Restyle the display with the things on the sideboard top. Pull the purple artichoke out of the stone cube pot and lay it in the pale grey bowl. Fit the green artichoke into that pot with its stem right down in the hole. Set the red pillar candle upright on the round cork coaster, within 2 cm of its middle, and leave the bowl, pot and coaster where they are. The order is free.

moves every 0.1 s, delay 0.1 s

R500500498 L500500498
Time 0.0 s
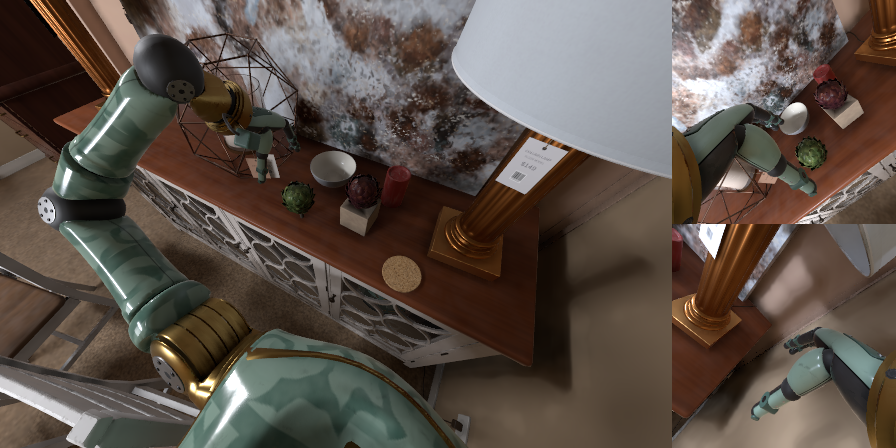C556 R612566264500600500549500587081t513490603i518589604m503590605e550526235 L472570327500600500451500413080t513510603i518411604m503411605e418557289

Lt500501500i500498500
Lt500507497i500492496m500495498
Lt500513493i500486493m500489494
Lt499517489i500482488m500482489
Lt499515489i500485489m500487490
Lt499510491i500490491m500491492
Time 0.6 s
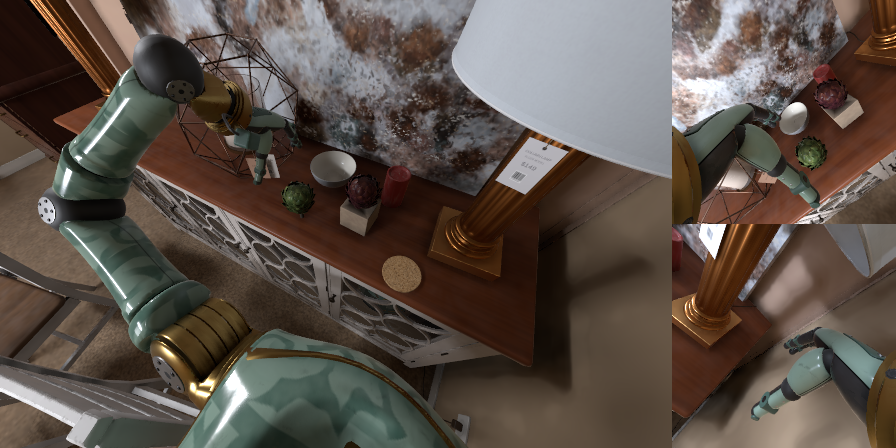C556 R612566264500600500549500587081t513490603i518589604m503590605e550526235 L472570327500600500451500413080t513521598i518400599m503401600e418557289

Li500494493m500494494
Li500497496
Lt501500500i500501500m500499500
L506502501500501499500t501493506i500507505m500510508
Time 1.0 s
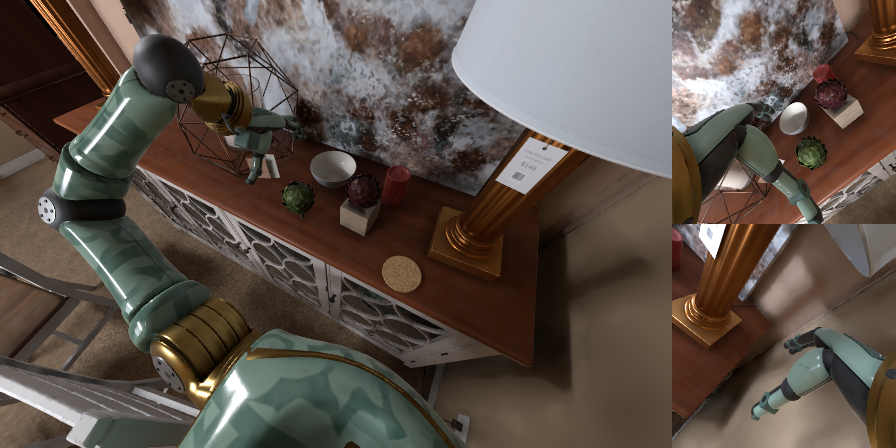C556 R612566264500600500549500587081t513490603i518589604m503590605e550526235 L472570327500600500451500413080t512531589i518390590m503390591e418557289

L514506505499502498500t501492508i500503503m500502503
L523510510498504497500t500493505i500505503m500502500
R501501499 L531514514497506495500t500501499i500503502m500504502
L536516517496507494500t500501499i500505504m500505504
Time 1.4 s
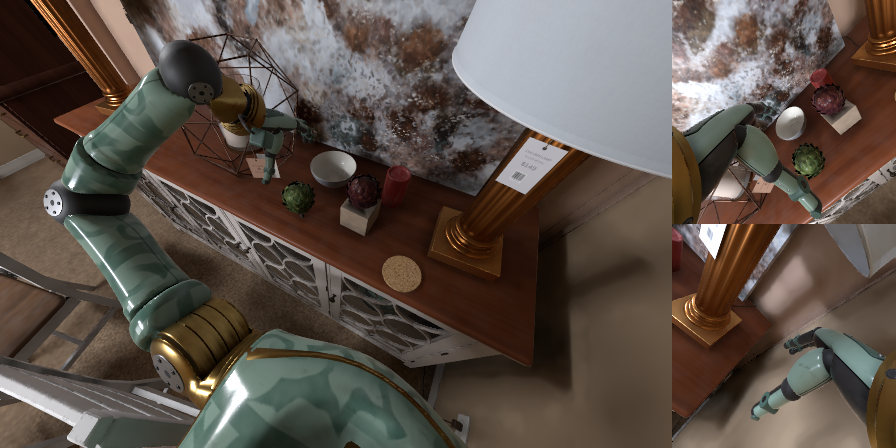C556 R612566264500600500549500587081t513490603i518589604m503590605e551526235 L478572330503600498448500414080t513524596i518394593m503394595e421556291

L538517519496507494500t501500500i500503503m500504504
L540519519496507494500t500497502i500504503m500503503
L540519519497507493500t500496502m500502501
L537517517497507493500t500496502i500501500m500501500
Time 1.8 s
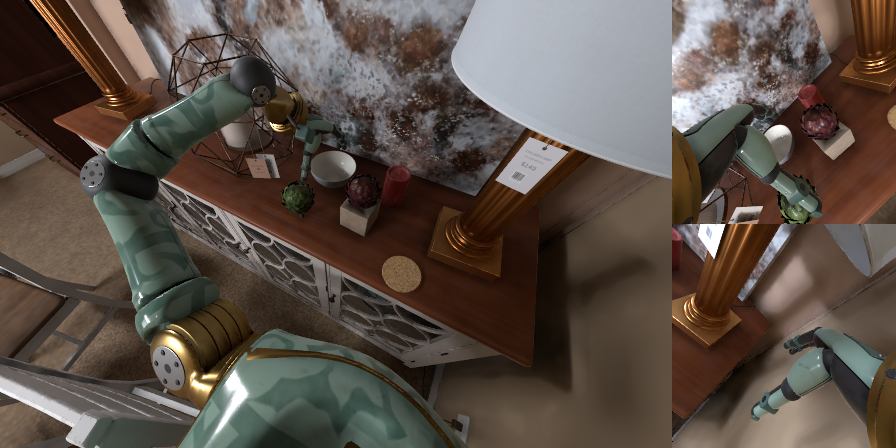C556 R612566264500600500549500587081t513490603i518589604m503590605e550526235 L494580338510599490439498421080t513524595i518399597m503399599e430553297

L534515515497507494500t500490505i500508504m500505502
L528512513498505495500t500500501i500500501m500500501
L520509508499503496500t500496502i500502501m500502501
L511505503500502497500t500503498i500497498m500498499
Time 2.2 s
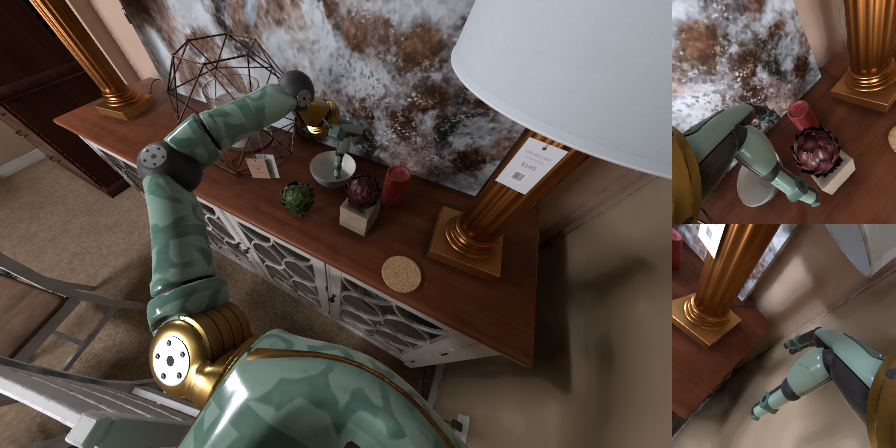C557 R612566263500600500549500587081t513490603i518589604m503590605e550526235 L509587346516597483432499427080t513517599i518404600m503402600e442554303

Lt500502499
L500500498i500498499
L499500498500500500500
hold
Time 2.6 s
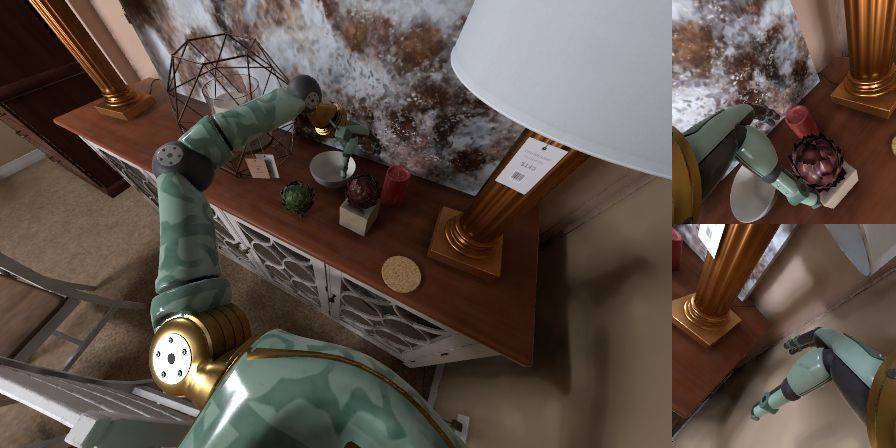C557 R612566263500600500549500587081t513490603i518589604m503590605e549526235 L512588347519597482430500428080t513520598i518401598m503401599e444555304

hold
hold
hold
L500499497
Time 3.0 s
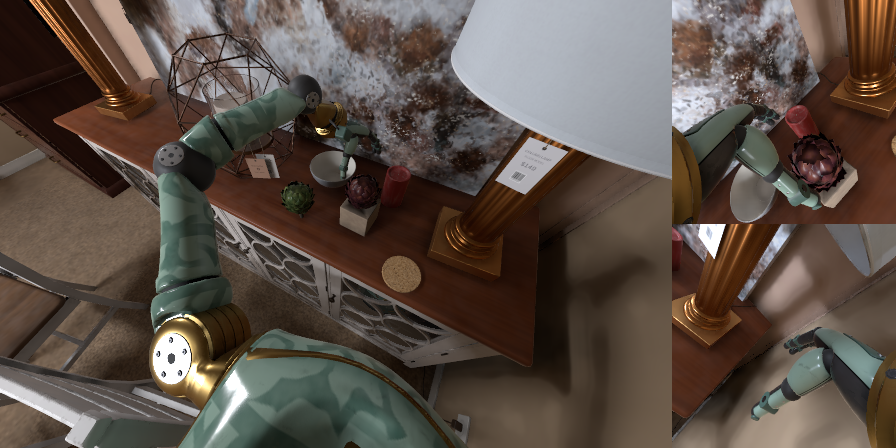C557 R612566263500600500549500587081t513490603i518589604m503590605e550526235 L512589347518597482430500428080t513520598i518401598m503400599e444555305

hold
hold
hold
L501510496e501508503
L503520494
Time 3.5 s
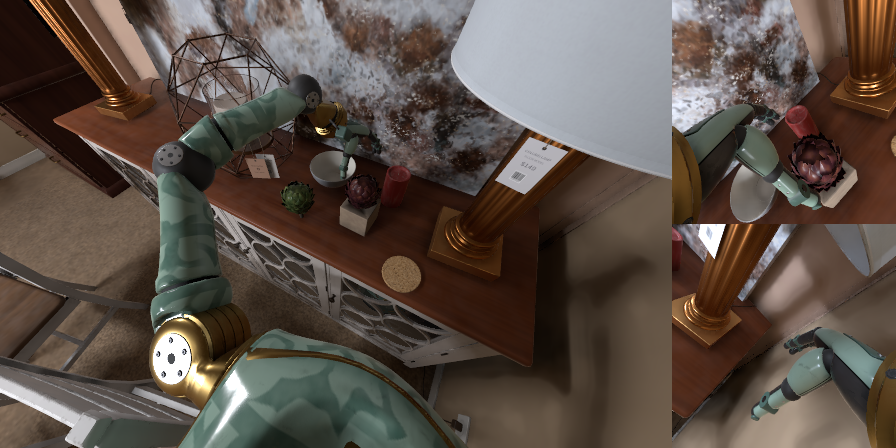C556 R612566263500600500549500587081t513490603i518589604m503590605e550526235 L512588347518597482430500428080t513520598i518401598m503400599e444555305

L505525494
L505526494
L504523494
L503518494
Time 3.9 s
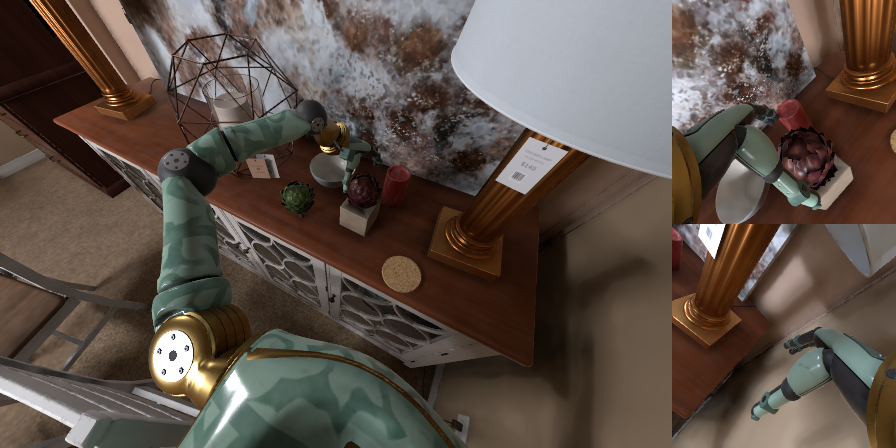C557 R612566263500600500549500587081t513490603i518589604m503590605e550526235 L514599345518597482430500428080t513520598i518401598m503400599e443559306

L501510495
L500503497
hold
hold
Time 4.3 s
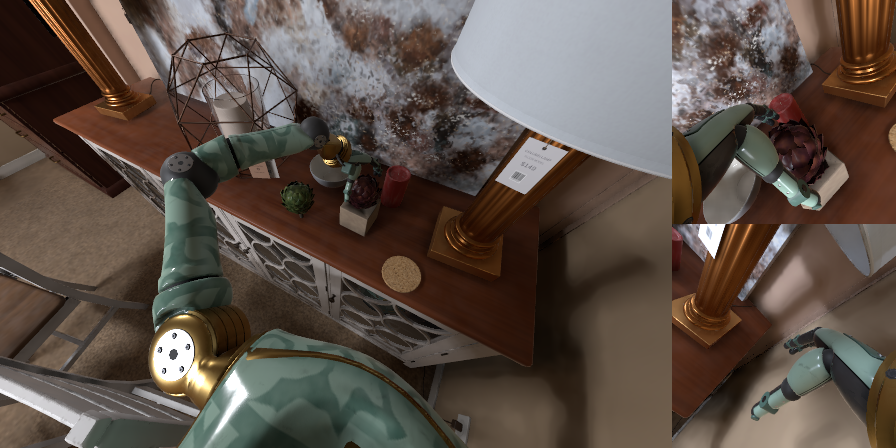C556 R612566263500600500549500587081t513490603i518589604m503590605e550526235 L515604344518597482430500428080t513520598i518401598m503400599e443560306

Lt500498501i500503502m500504502
Lt500488506i500511507m500512506
hold
Li500512505m500511504
Lt500494502i500512502m500511501
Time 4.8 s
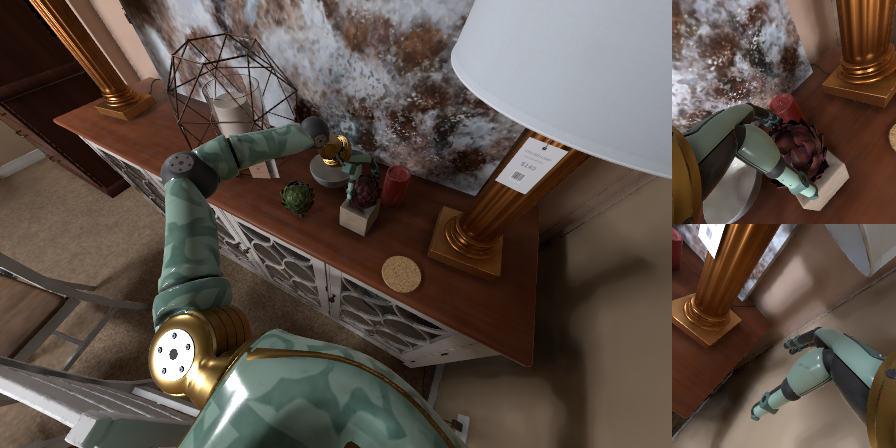C556 R612566263500600500549500587081t513490603i518589604m503590605e550526235 L515604344518597482430500428080t513512603i518409603m503411605e443560306

Lt500499500i500499500m500506500
Lt500493502i500499500m500500501
Lt500483505i500503502m500501501
Lt500475505i499513503m500505501
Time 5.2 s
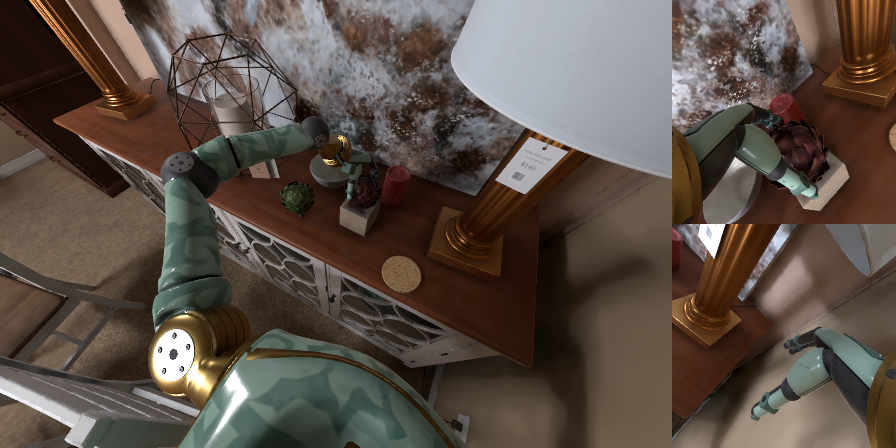C556 R612566263500600500549500587081t513490603i518589604m503590605e550526235 L515604344518597482430500428080t513512603i518410604m503413605e443560306

Lt500476504i499515504m500509501
Li499516503m500510500
Lt500478503
Li499515503
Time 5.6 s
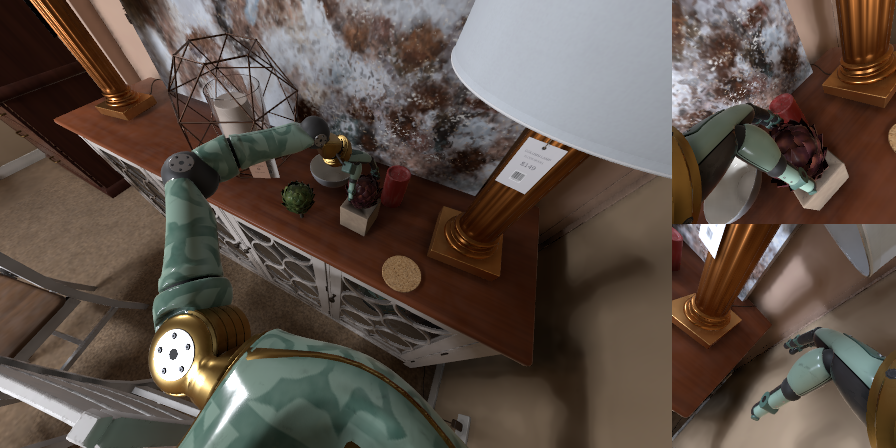C556 R612566264500600500549500587081t513490603i518589604m503590605e550526235 L515603344518597482430500428080t513509604i518411604m503413605e443560306

hold
hold
L500493498
L500485498
L500479498
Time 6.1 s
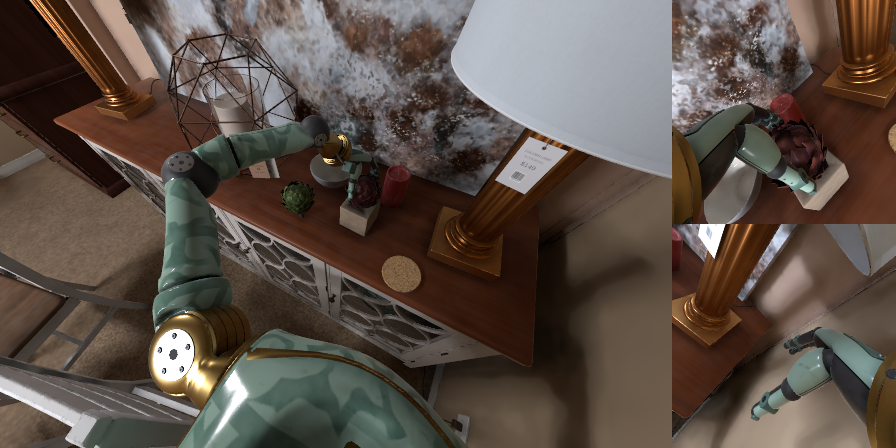C556 R612566264500600500549500587081t513490603i518589604m503590605e550526235 L515602344518597482430500428080t513509604i518412604m503414605e443560306

L499475499
L497477503
L496481507
L496489510503500503500
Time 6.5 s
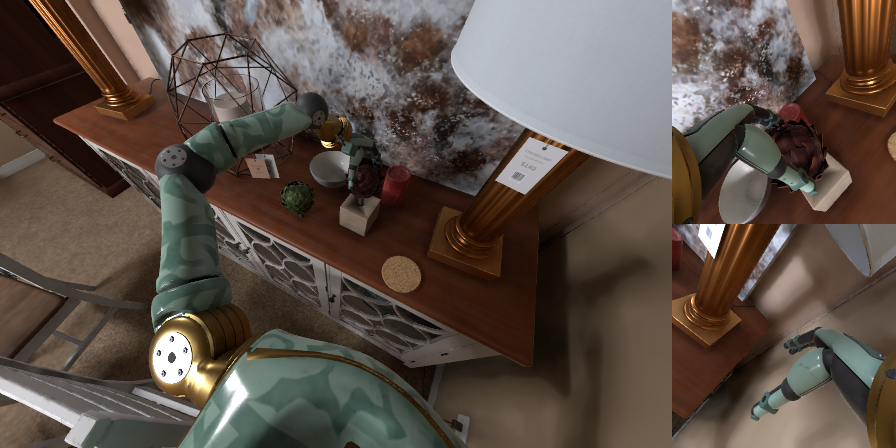C556 R612566263500600500549500587081t513490603i518589604m503590605e550526235 L514593345518597482430500428080t513509604i518412604m503414605e444556305

L496497511507501506500
L495501512510501509500e512500503
L494502514512501511500
L494504515513501512500
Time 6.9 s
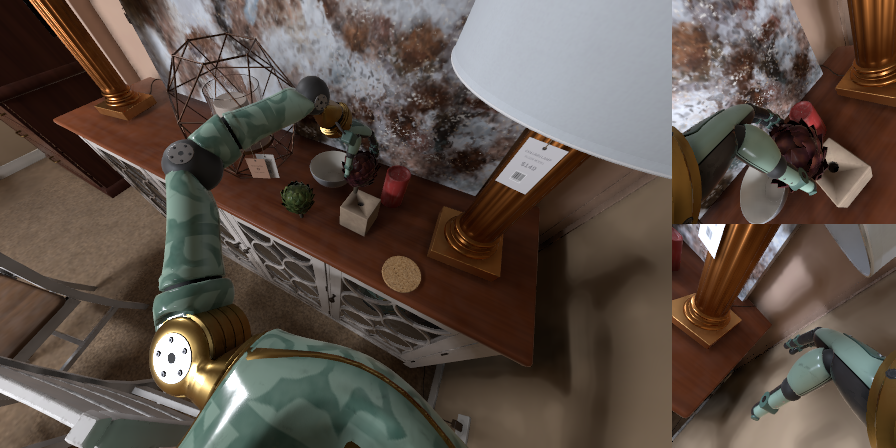C557 R612566263500600500549500587081t513490603i518589604m503590605e550526235 L512590351510599491429500429080t513509604i518412604m503414605e448555305

L493504517514501513500
L492506518514502513500
L492507519513502512500t499478503m502509500
L493508518513501512500
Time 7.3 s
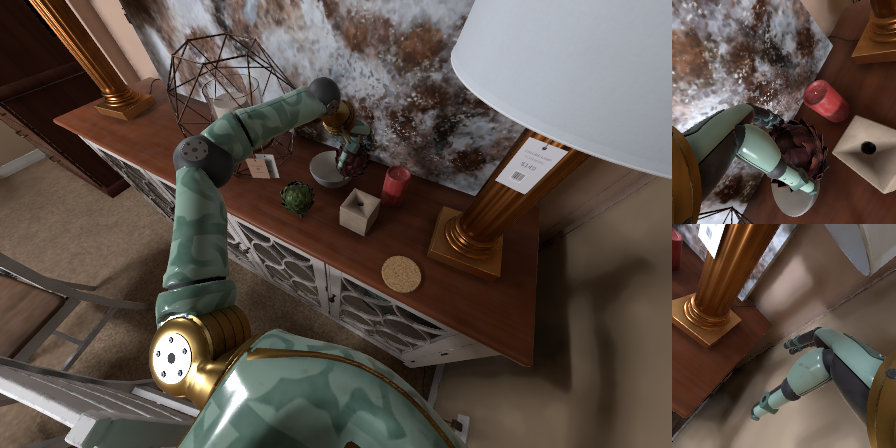C556 R612566263500600500549500587081t513490603i518589604m503590605e549526235 L509592360491599511428501431080t513509604i518412604m503414605e452554305

L494508516513501512500
L495507514513502512500
L495507512513502512500
L495507509513501511500
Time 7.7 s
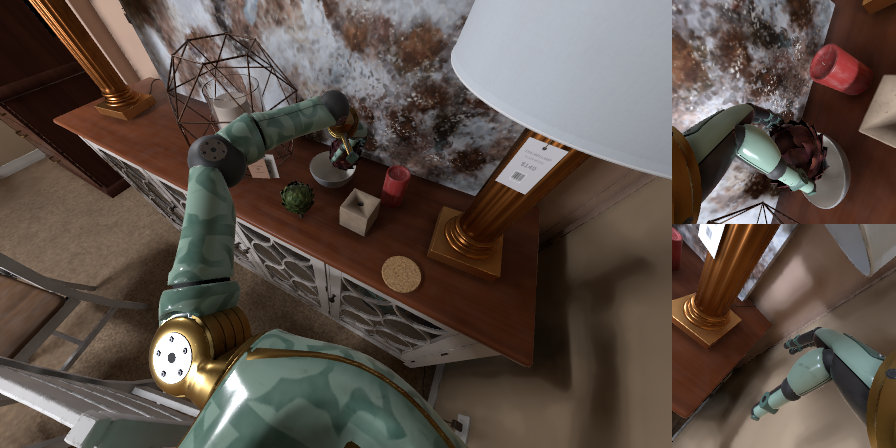C557 R612566263500600500549500587081t513490603i518589604m503590605e549526235 L505596369473592530426500433080t512509603i518412604m504413605e456554306

L496507507512501510500e508506502
L495510511508501507500
L493514515505501505500
L493516512504501504500
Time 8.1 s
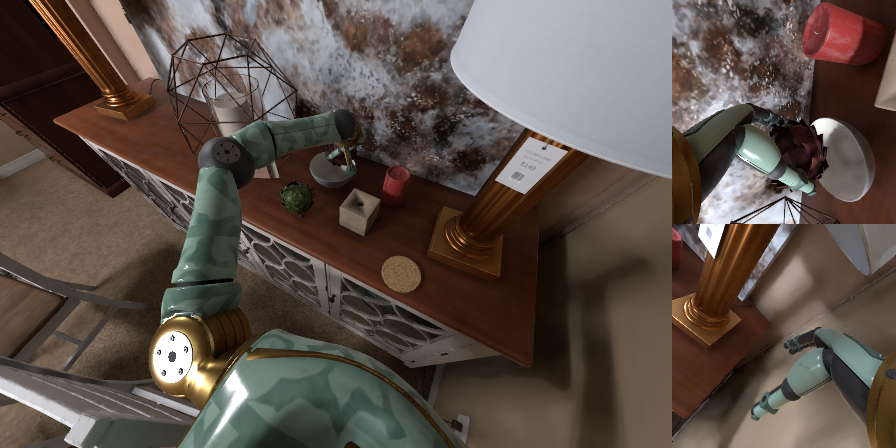C556 R612566263500600500549500587081t513490603i518589604m503590605e549526235 L503599376461581545425500434080t512509603i518412604m504413605e459555307

L496515506503500503500
L498509501502500501500
Lt501479503i498514503m500509501
hold
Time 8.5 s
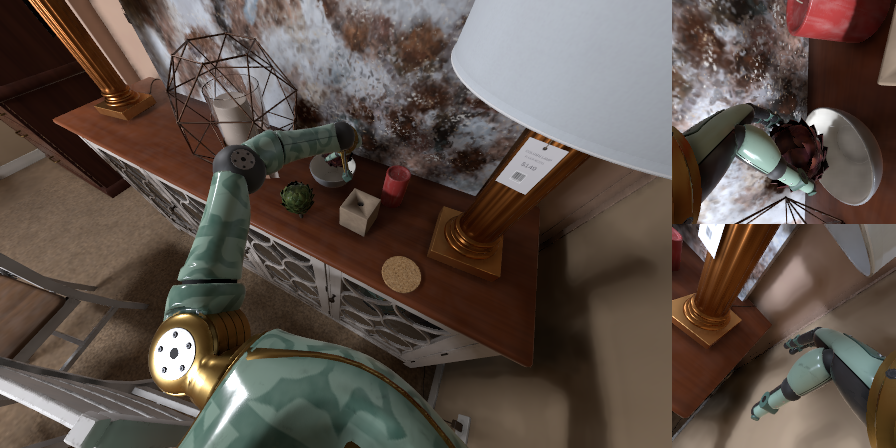C557 R612566263500600500549500587081t513490603i518589604m503590605e549526234 L501605380458577548424500435080t512509603i518412604m504413605e461559307

hold
hold
hold
L499501498
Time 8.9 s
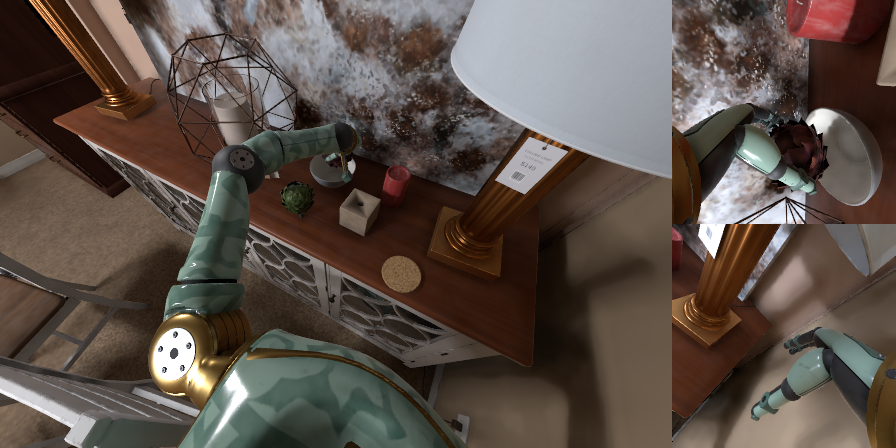C557 R612566263500600500549500587081t513490603i518589604m503590605e549526235 L501605380458577549424500435080t513509604i518411604m503413605e461559308

hold
L498500497
hold
L499499497
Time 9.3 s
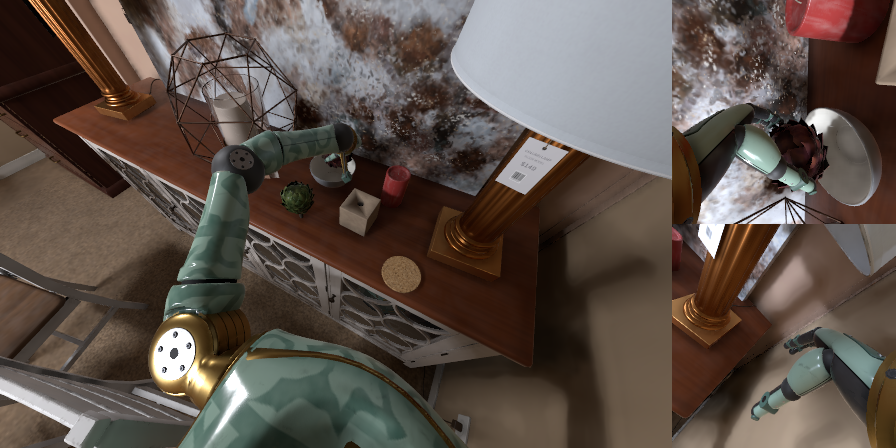C557 R612566263500600500549500587081t513490603i518589604m503590605e549526235 L501606380458577549424500435080t513509604i518411604m503413605e461559307

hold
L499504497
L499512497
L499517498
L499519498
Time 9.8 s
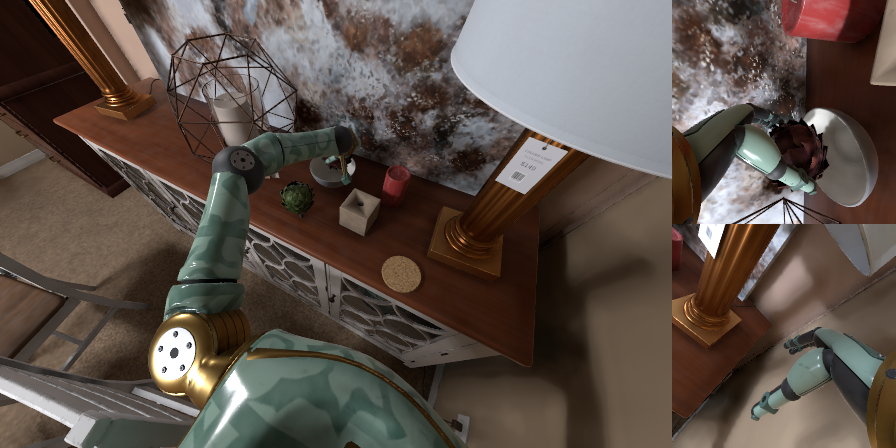C557 R612566263500600500549500587081t513490603i518589604m503590605e549526235 L501608380458577549424500435080t513509604i518411604m503413605e461560308

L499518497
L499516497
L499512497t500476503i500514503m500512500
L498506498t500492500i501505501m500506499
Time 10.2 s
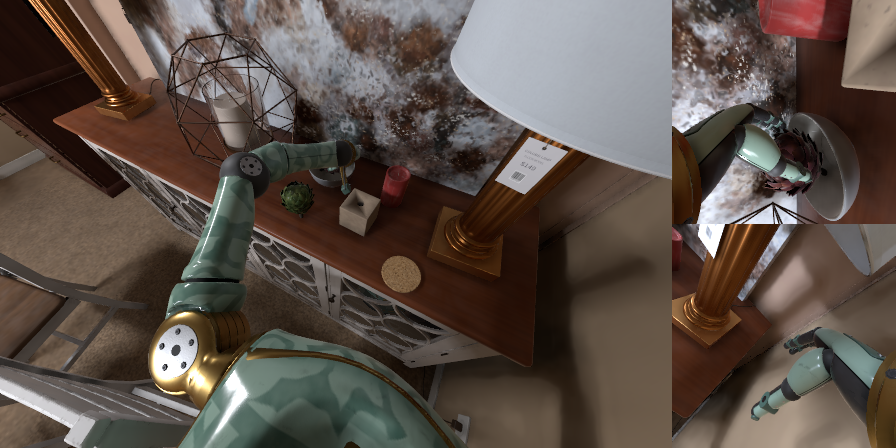C557 R612566263500600500549500587081t513490603i518589604m503590605e549526235 L501616380458577549424500435060t513494606i517423607m504419606e462563309

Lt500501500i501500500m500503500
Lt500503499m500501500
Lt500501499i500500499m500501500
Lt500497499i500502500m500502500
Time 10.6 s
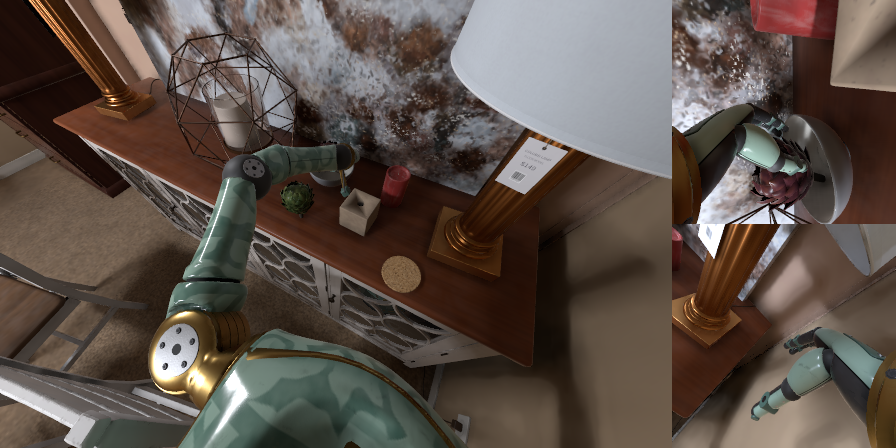C557 R612566263500600500549500587081t513490603i518589604m503590605e549526235 L501618380458577549424500435050t513488607i518426607m504425606e462564309

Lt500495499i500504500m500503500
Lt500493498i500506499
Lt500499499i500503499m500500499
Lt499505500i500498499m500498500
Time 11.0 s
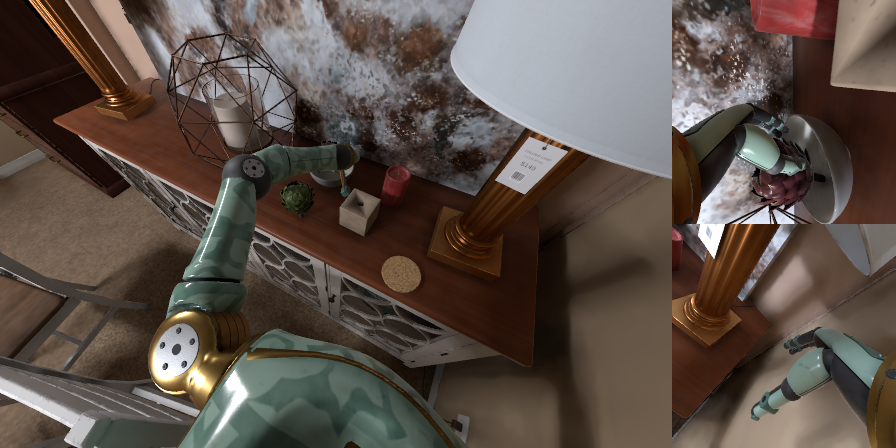C557 R612566263500600500549500587081t513490603i518589604m503590605e549526235 L501617380458577549424500435042t514484605i518430607m504427606e462564309

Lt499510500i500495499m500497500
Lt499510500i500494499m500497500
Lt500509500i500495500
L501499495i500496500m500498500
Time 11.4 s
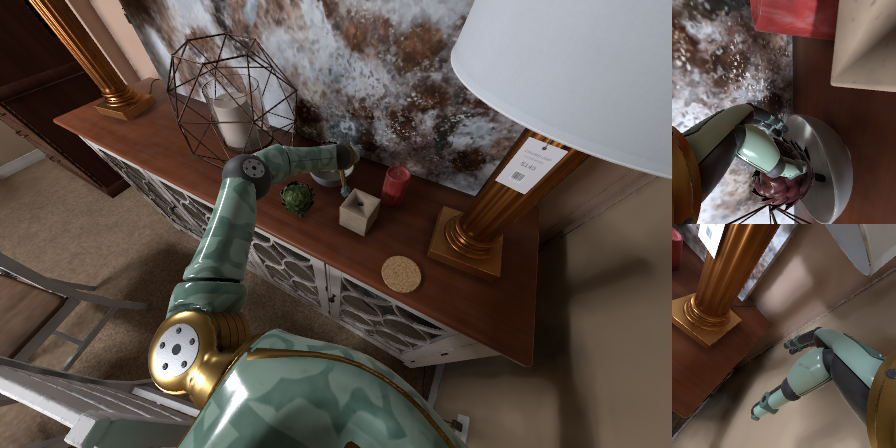C557 R612566263500600500549500587081t513490603i518589604m503590605e549526235 L501617380458577549424500435051t513490605i518428606m504425605e462564309

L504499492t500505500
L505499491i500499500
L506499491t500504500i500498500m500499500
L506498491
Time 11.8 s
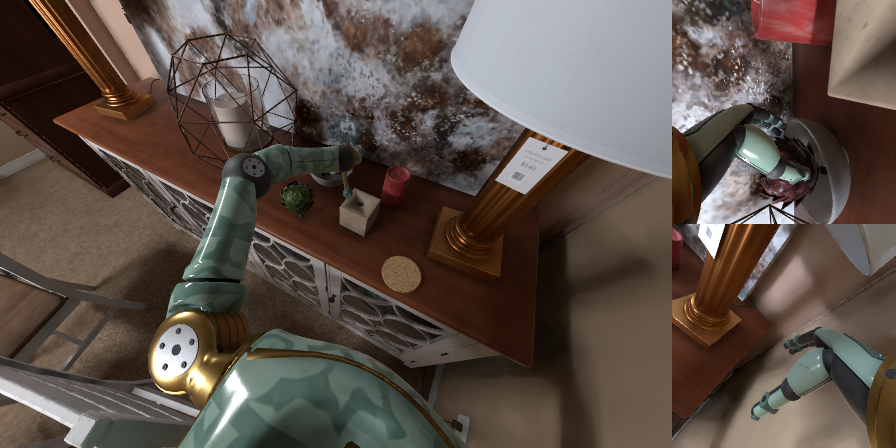C557 R612566263500600500549500587081t513490603i518589604m503590605e549526235 L503617378458577549424500435060t513497605i518424606m504423605e462563308

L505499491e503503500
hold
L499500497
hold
